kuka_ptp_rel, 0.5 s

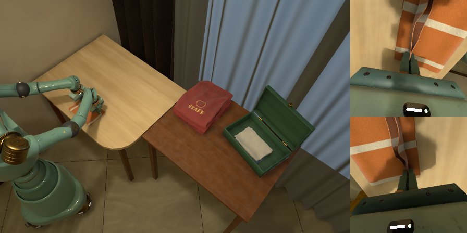R joints 57 -1 -54 44 66 -95 -30, 567 -66 24, 7 1 -100, 99 8 7, 3. L joints 52 3 -47 54 64 -103 -19, 553 89 24, 6 0 -100, -99 -9 -6, 3. Torso joints 368. Base. Camera 97 -1120 1615, 41 34 -84, 66 -75 2

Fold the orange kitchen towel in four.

R: PTP_REL {A1 0.20, A2 0.28, A3 -0.44, A4 0.62, A5 -1.41, A6 1.46, A7 -0.29}
R: GRIP(16.9)
L: PTP_REL {A1 -0.26, A2 0.86, A3 -0.46, A4 2.21, A5 -1.82, A6 1.51, A7 0.55}
L: GRIP(17.1)
